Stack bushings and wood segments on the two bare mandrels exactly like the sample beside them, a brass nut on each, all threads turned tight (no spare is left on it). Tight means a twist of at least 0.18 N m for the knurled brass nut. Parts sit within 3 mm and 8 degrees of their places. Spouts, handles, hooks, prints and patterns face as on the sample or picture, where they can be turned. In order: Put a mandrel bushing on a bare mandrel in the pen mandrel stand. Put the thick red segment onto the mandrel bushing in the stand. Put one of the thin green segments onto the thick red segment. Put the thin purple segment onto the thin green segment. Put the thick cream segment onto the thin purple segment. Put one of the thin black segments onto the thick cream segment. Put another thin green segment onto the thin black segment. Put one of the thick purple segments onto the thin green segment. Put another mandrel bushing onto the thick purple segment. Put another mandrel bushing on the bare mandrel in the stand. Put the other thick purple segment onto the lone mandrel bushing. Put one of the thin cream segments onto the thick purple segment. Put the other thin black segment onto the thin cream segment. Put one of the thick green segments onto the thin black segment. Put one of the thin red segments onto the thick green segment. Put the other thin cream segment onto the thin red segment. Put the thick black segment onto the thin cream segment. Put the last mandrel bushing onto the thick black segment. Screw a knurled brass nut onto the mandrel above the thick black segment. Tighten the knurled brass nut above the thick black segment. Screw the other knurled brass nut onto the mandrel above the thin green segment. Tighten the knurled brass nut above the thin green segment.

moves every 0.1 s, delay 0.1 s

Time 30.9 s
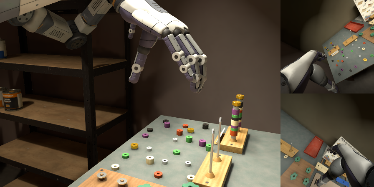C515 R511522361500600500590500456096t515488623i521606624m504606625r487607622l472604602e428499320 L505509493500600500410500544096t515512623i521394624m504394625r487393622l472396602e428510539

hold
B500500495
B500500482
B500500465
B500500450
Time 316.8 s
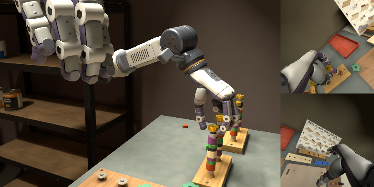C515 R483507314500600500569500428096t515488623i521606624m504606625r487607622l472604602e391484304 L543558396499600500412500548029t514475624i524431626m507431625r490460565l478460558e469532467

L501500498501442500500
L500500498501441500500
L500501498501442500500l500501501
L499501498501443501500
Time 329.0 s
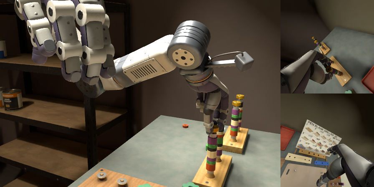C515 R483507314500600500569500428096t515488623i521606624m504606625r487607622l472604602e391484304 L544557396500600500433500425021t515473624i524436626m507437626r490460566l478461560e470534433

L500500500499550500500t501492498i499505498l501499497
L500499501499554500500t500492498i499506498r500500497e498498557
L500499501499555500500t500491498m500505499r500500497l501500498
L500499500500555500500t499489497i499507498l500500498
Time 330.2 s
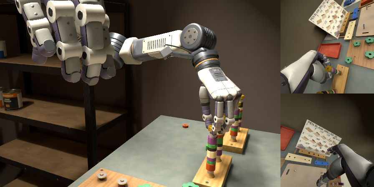C515 R483507313500600500569500428096t515488623i521606624m504606625r487607622l472604602e390484304 L544558396500600501472499596017t515469624i524437625m506437625r490459557l478459552e479520472

L501500500500556501500r500498499
L501499500500556500500
L500499500500554500500
L500499500500549500500
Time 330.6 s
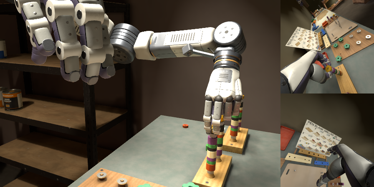C515 R483507313500600500569500428096t515488623i521606624m504606625r487607622l472604602e391484304 L544558396500600500545500589017t515470624i524437625m506438625r490457556l478458551e489512456

L500499500500540501500
L500499500501524501500
hold
hold
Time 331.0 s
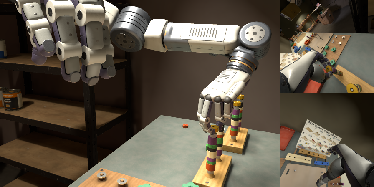C515 R483507313500600500569500428096t515488623i521606624m504606625r487607622l472604602e391484304 L544558396500600499584501554017t515470624i524437625m506438625r490457556l478458551e494502438

hold
L500499500500499500500t500491497i499506498m500504498
L500500500500496500500t500497499i500502499m500501499
L500500501500490500500t500501500i500499500m500499500
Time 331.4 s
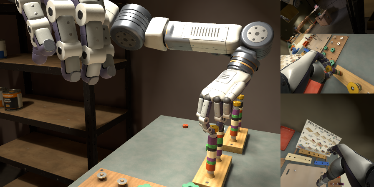C515 R483507314500600500569500428096t515488623i521606624m504606625r487607622l472604602e391484304 L544558396500600500585500553017t515470624i524438625m506438625r490457556l478458551e495501437

L500500501500482500500t500503500i500497500m500497500
L500500501500466500500t500505500i500495500m500495500
L500500501500452500500
L500500501500445500500t500502500i500496500r500501501l500500501
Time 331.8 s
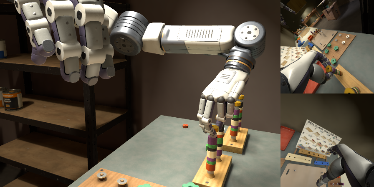C515 R483507313500600500569500428096t515488623i521606624m504606625r487607622l472604602e390484304 L544558396500600500569500572023t515473624i524435625m506435625r490457556l478458551e492507446

L499499501500442500500r500502504l500501504
L499499500499442500500m500499500l500501503
L499499499499442499500r500501507l501502505
L499500499499443499500i499500500r500501505l500500503
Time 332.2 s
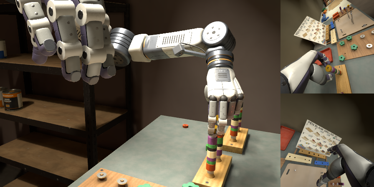C515 R483507314500600500569500428096t515488623i521606624m504606625r487607622l472604602e390484304 L544558396499600501501499600029t515475624i524431625m506432625r490459559l478459554e483518467

L499500499499444500500r500501504l500500503
L499500499499444500500r500500502l500500502e483519501
L499500499500444500500r500500502l501501503
L499501499500443500500
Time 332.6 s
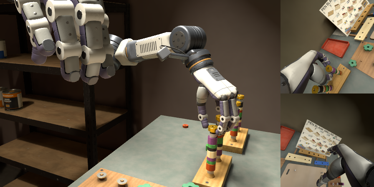C515 R483507314500600500569500428096t515488623i521606624m504606625r487607622l472604602e390484304 L544557396500600500431500572029t515475624i523431625m506431625r490460564l478460557e475523475

L500500499500442500500
L500501498500441500500
L500501498501441501500
L500501499501442501500
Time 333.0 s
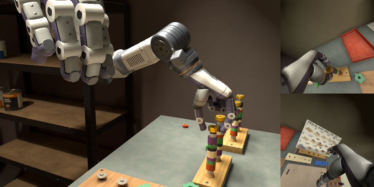C515 R483507314500600500569500428096t515488623i521606624m504606625r487607622l472604602e391484304 L544557396500600499400500503029t515475624i523431625m506431625r490460566l479461560e470533461

L500501498501443501500
L499501498501451501500
L499500498501462501500t500496500i500505500m501504500
L499500499501476501500
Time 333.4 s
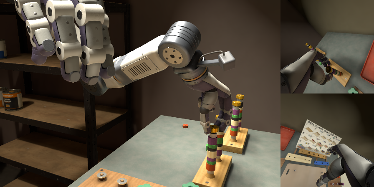C515 R483507313500600500569500428096t515488623i521606624m504606625r487607622l472604602e391484304 L544558396501600499425500434029t515475624i523431625m506431625r490460566l479461560e471534439

L499500500501488501500t500496500i500505500m500504500
L499500500501497501500t500497500i500505500m500504500
L499500500501505500500t500501500i500505500m500504500
L500500500500517500500i500501500m500505500
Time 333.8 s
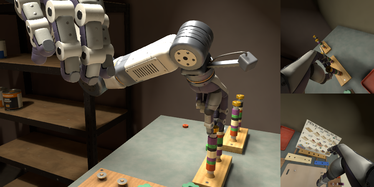C515 R483507313500600500569500428096t515488623i521606624m504606625r487607622l472604602e391484304 L544557396500600500441500419021t515472624i523436626m506435625r490460566l479461560e472533432

L500501500500529500500t500496499i500502499m500501499e498506532
L499501500500541501500t501490498i499504499m500502499r500500498l500500498
L499500500500549500500t501491498m500501499r500500497l501500497
L500500500499554500500t500492498i499505499m500503499
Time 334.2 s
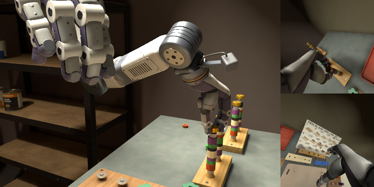C515 R483507313500600500569500428096t515488623i521606624m504606625r487607622l472604602e391484304 L544558396500600500417500444019t515471624i524437626m506437625r490460565l479461559e471535442

L500500501499556500500t500492498i499506498r500500497l501499497
L500500501499555500500t500490497m500504498r500500497e504484554
L500500500500555500500t500489497i499507498m500505498l500500498
L500499500500555500500t500489497r500500497l500500498
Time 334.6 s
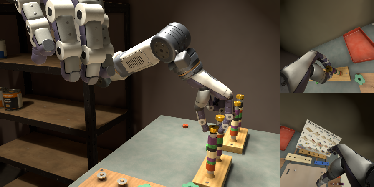C515 R483507314500600500569500428096t515488623i521606624m504606625r487607622l472604602e390484304 L544558396500600500401500515018t516470624i523437626m506437625r491460562l479460556e471532463

L500499501499555501500i499508498l500500498
L500499501499555501500r500499497l500499498
L500499501499555501500e516480502
L501499501499555500500
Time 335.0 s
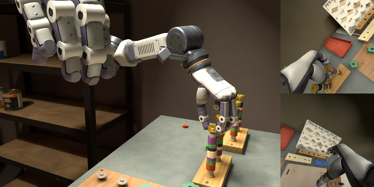C515 R483507314500600500569500428096t515488623i521606624m504606625r487607622l472604602e390484304 L544558396500600501438499578018t515469624i524437626m506437625r491460559l479460553e476522475

L500500500499556500500i499508497r499499499l500499498
L501499500499556501500
L501499500499555501500
L501499500500555500500t500489497i499507498r500499499
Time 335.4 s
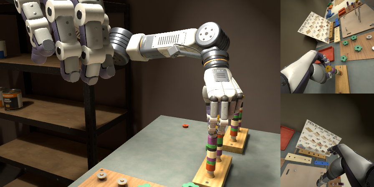C515 R483507313500600500569500428096t515488623i521606624m504606625r487607622l472604602e391484304 L544558396500600501508499600017t515469624i524437625m507437625r490458557l478459551e484516467

L500499500500554500500
L500499500500549500500
L500499500500541500500
L500499500500525500500
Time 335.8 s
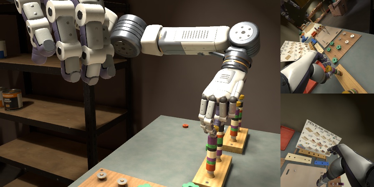C515 R483507313500600500569500428096t515488623i521606624m504606625r487607622l472604602e391484304 L544558396500600500571500570017t515469624i524437625m507437625r490458556l478458551e493506446

L500499500500511500500
hold
hold
hold
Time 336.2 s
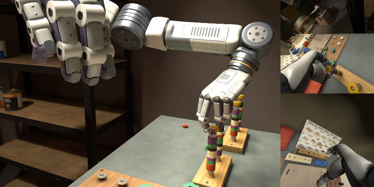C515 R483507313500600500569500428096t515488623i521606624m504606625r487607622l472604602e391484304 L544558396500600500585501552017t515470624i524437625m507437625r490458556l478458551e495501437

L500499500501499500500t500494499i499504499m500503499
L500500500501496500500t500499500i500501500m500501500
L500500500500490500500t500502500i500498500m500498500
L500500501500482499500t500504500i500496500m500496500
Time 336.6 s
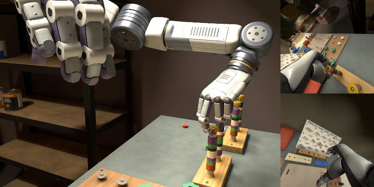C515 R483507313500600500569500428096t515488623i521606624m504606625r487607622l472604602e391484304 L544558396500600501583500555019t515471624i524437626m507437625r490458556l478458551e495501437

L500500501500466500500i500496500m500496500
L500501501500452500500m500497500
L499500501499444500500i500497500m500498500r500500503l500501503
L499499501499442500500t500501500r500501504
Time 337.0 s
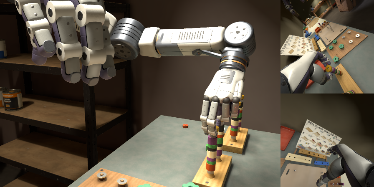C515 R483507313500600500569500428096t515488623i521606624m504606625r487607622l472604602e390484304 L544558396500600501547499588027t515474624i524433626m507432625r490458556l478458551e491510452

L499499501499443500500r500503504l501502506
L499500500499444500500t500501500r500501505
L498500499499446499500l500500503e476518526
L499500498499446500500r500500504l500500502e476523510
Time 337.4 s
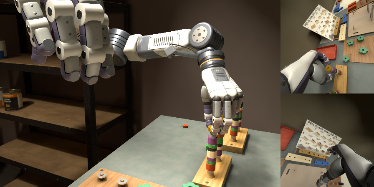C515 R483507314500600500569500428096t515488623i521606624m504606625r487607622l472604602e391484304 L544558396500600501473499596029t515475624i524431626m507431625r490460562l479461557e481518472

L499500499499444500500r500500502l500500502
L500500499500442500500r500500502
L500501499500442500500e486527471
L500501499500442500500r500500501
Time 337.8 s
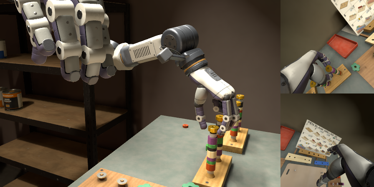C515 R483507314500600500569500428096t515488623i521606624m504606625r487607622l472604602e390484304 L543558396500600500414500552029t515475624i524431626m507431625r490460565l479460559e473526473

L500501499501441500500
L500501499501441501500l500501501
L500501498501441501500
L500500498501443501500
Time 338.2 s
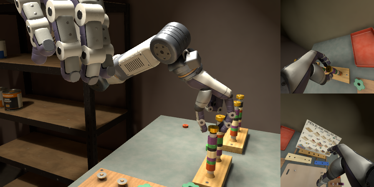C515 R483507313500600500569500428096t515488623i521606624m504606625r487607622l472604602e391484304 L544558396500600498403500476029t515475624i524431626m507431625r490460566l479461559e469535455

L499500498502450501500
L499500498502461501500t500497500i499505500m500503500
L499501499501475501500t500496500i499506500m500505500e506491475
L499500500501486501500t500496500i500506500
